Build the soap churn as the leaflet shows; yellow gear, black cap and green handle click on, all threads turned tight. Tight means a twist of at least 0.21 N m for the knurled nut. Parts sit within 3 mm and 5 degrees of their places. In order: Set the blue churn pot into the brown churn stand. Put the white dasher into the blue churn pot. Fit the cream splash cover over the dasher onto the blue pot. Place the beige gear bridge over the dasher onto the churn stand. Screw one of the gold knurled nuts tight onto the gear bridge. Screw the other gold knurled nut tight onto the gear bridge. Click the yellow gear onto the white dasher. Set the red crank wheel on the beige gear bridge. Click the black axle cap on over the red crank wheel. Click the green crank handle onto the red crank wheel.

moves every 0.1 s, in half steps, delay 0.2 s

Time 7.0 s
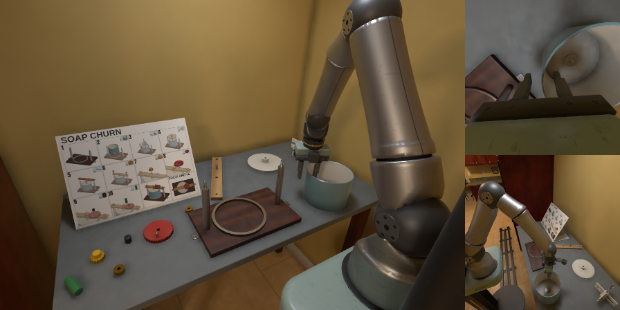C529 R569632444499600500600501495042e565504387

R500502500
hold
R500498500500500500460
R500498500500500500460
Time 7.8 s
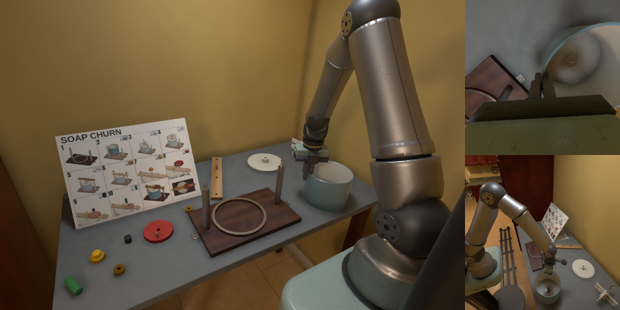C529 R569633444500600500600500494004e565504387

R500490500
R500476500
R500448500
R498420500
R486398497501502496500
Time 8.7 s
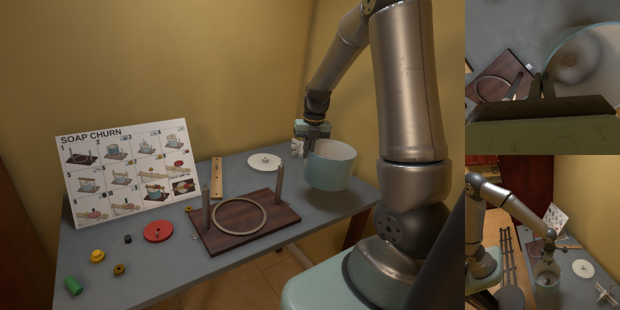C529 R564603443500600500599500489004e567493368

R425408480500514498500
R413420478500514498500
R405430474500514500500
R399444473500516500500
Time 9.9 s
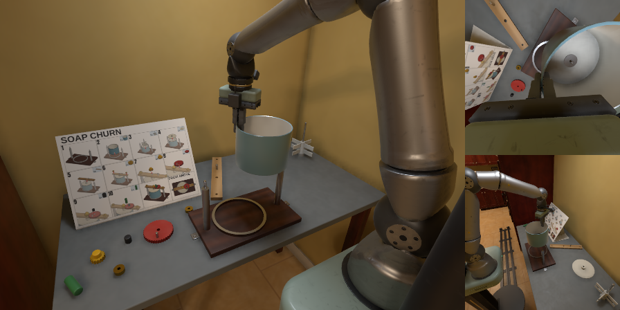C529 R500584425499600500589501454004e553493359

R464606488498510498500
R481598494498508500500
R491584496498506498500
R498572498
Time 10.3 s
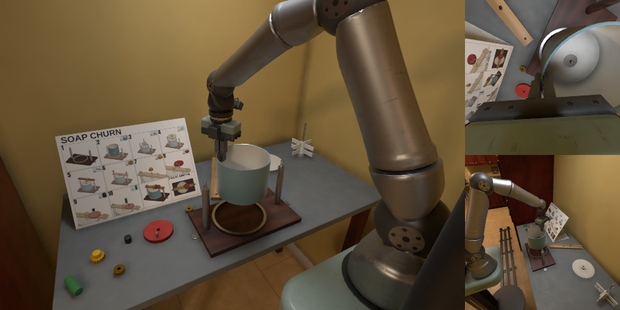C529 R491607423498600501585502447004e542499365

R500562500
R502544500
R502526498
R502510498
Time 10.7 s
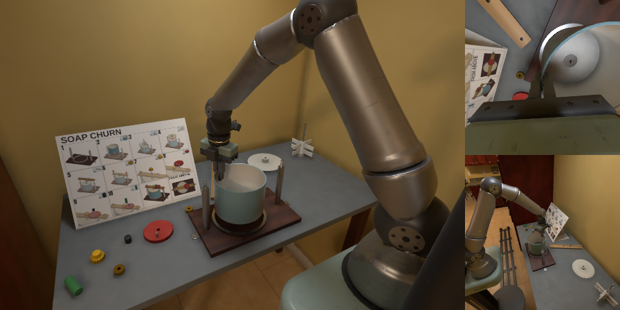C529 R490621423499600501584501446004e536504370

hold
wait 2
R500498500
R500502498496502497500
R500508498
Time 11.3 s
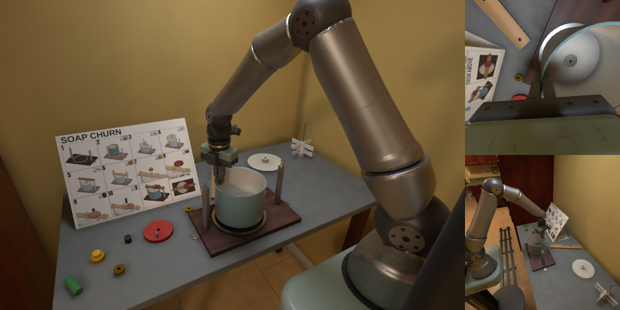C529 R490622423499600501584501446004e535504370

R502510500
R502508498498500498500
R500508498
R500508500
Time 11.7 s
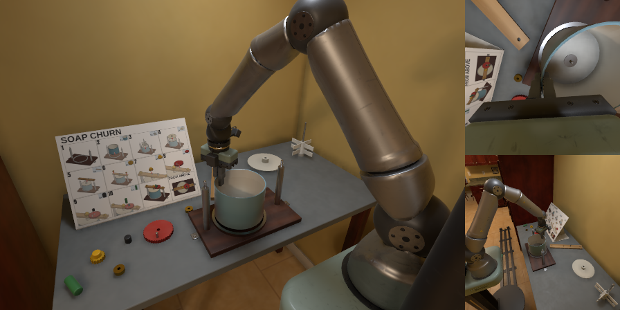C529 R490624423500600500584500445004e534505372

R500506500
R500506498
R500506498
R502506500
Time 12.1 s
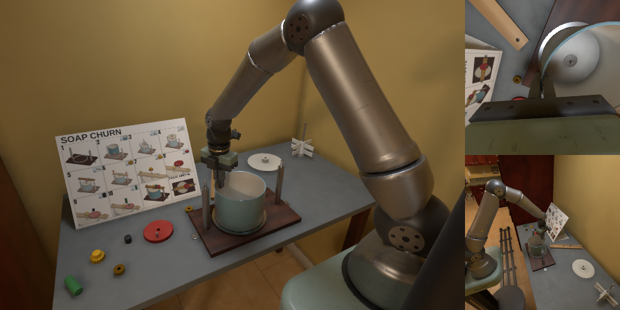C529 R490626423500600500584500445004e533506372

R502506500
R500506498
hold
hold
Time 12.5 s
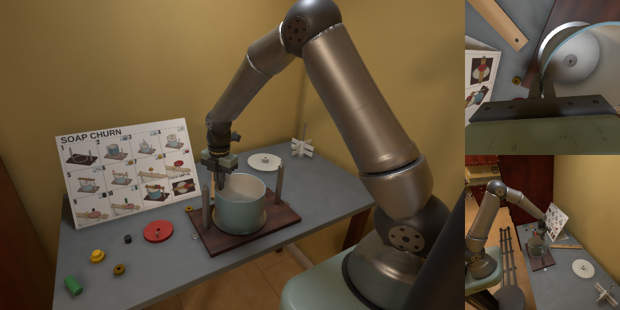C529 R490628423500600500584500445004e533507373

R500498500
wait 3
R500500500500500500519
hold
hold
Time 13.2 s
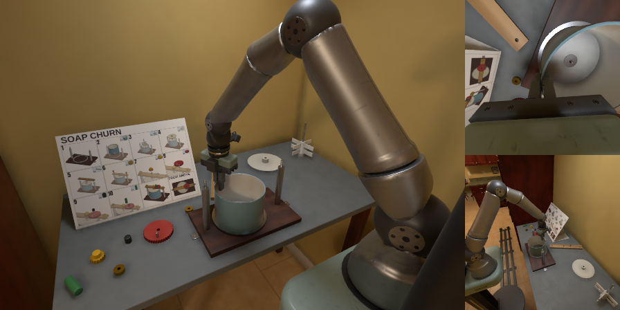C529 R490628423500600500584500445004e533507373

hold
hold
hold
R502490500
R502478500
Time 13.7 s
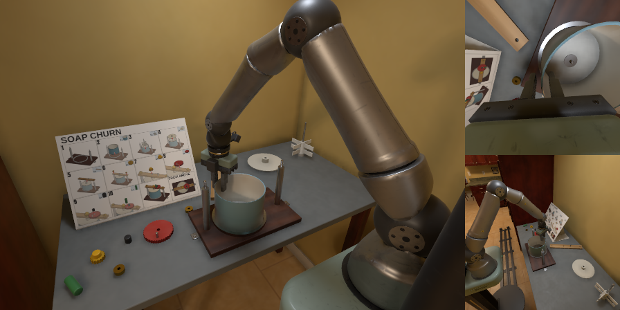C529 R490628423500600500584500445023e533507373

R500456498
R504438503
R525440526
R548450555500496498521
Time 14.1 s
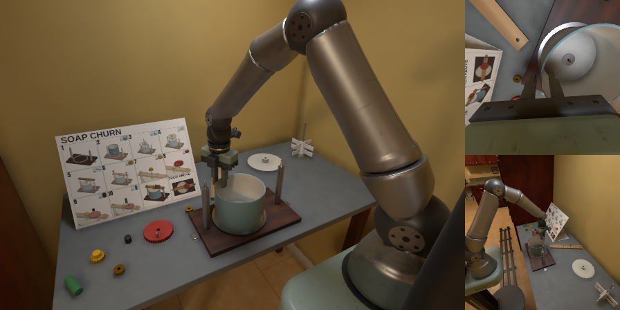C529 R490621422500600500584500445023e536503370

R568464576502490498500
R582474587505486497500
R586480594507484495500
R585484593507482495500
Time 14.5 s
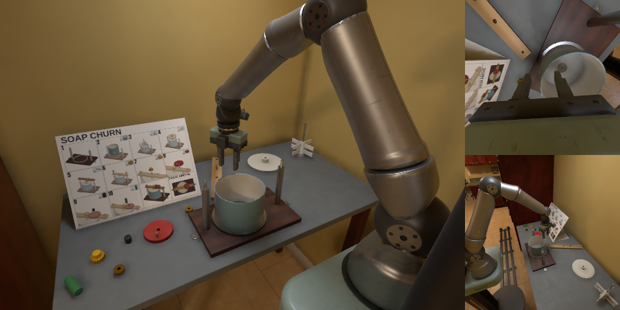C529 R502611435501600501586500450044e544502373

R586486594509478496500
R588488596511476496500
R586488596511476496500
R585490593511476496500
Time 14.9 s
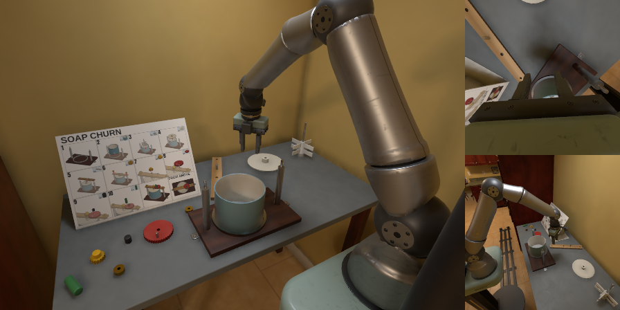C529 R522607457503600508593500464044e550503381

R585492593511476498500
R584492595513474499500
R584492595513474499500
R583492593513474499500
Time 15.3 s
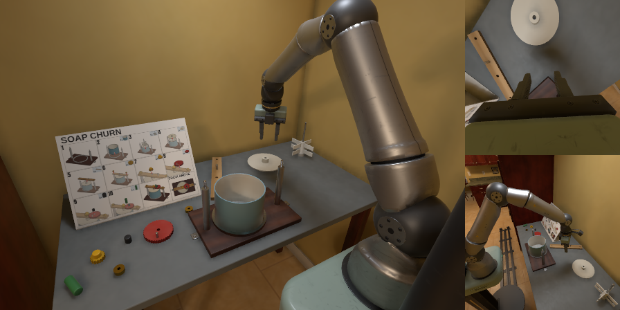C529 R541605478503599516598500482044e558507391

R584494595513476499500
R584496595510478500500
R582498595510478502500
R584498595510480500500
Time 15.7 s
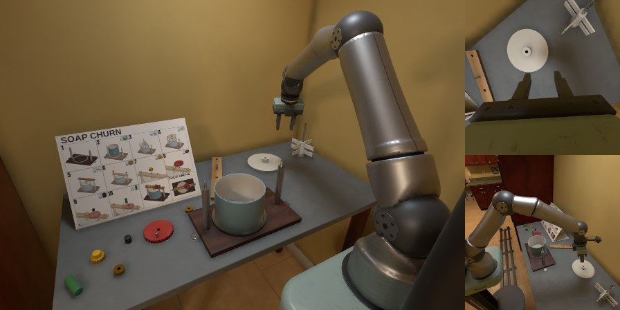C529 R560604499500597525600500501044e569516402

R581502591510482500500
R574506585508484502500
R565508571506490501500
R550510555504494501500
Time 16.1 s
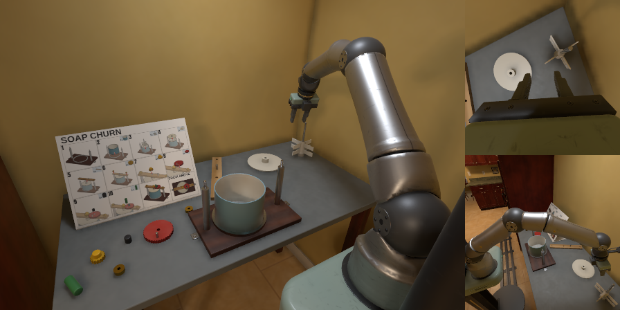C529 R578604520495595531599500516044e581531415

R531510535
R518512520502500500500
R507508508
hold
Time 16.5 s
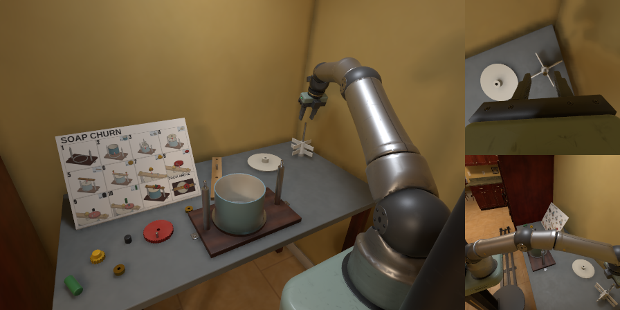C529 R588606530493594532598500521044e586545421

hold
hold
hold
R498512502
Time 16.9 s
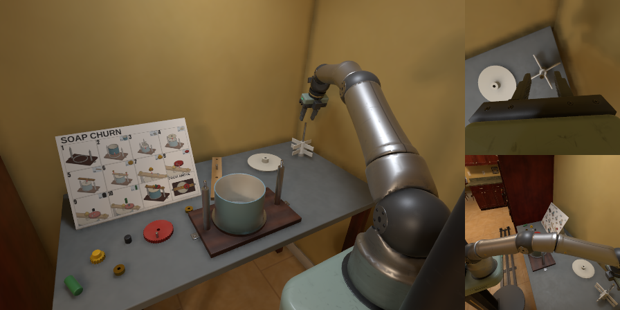C529 R588607531493594533598500520044e586545421

R497526504
R498538502
R498538500502500500500
R500532500
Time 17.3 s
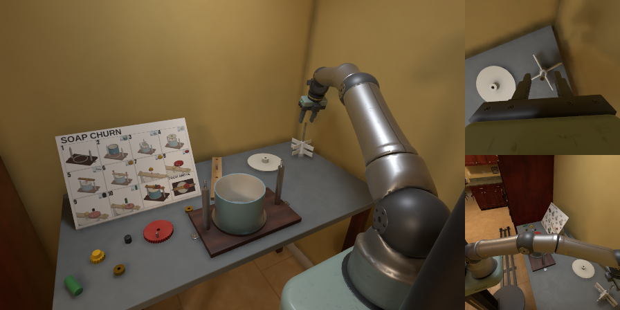C529 R588612531493594533598500520044e586547422

R500524500
R500514500
R500508500
hold
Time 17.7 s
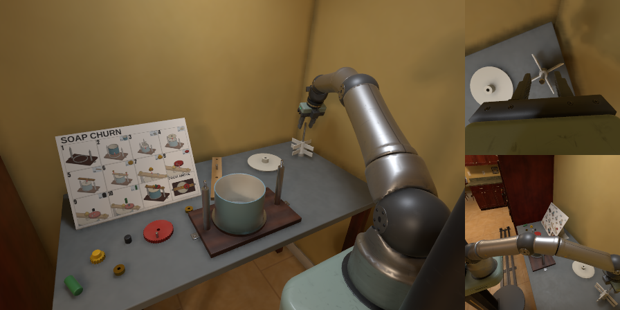C529 R588617531493594534598500520044e586547422

hold
R500500500500500500460
R500500500500500500460
R500500500500500500470
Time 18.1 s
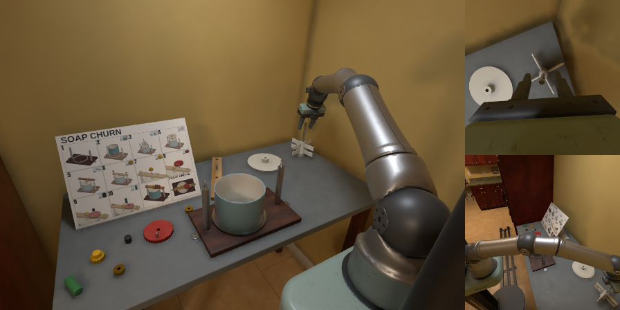C529 R588618531493594534598500520030e586548422

hold
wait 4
R500488500
R498474498
R495448493
